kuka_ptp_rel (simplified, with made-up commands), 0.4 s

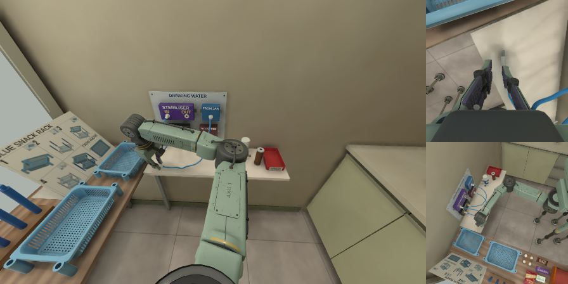R joints 34 89 -83 95 79 -98 9, 790 99 49, 16 -10 -98, 76 -62 19, 20. Torso joints 531. Base. Head -16 38. Camera 239 -24 569, 76 -22 -62, -28 -96 0

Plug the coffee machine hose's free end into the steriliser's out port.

PTP_REL {A1 0.27, A2 -0.03, A3 -0.19, A4 -1.32, A5 -0.06, A6 -0.03, A7 -3.30}
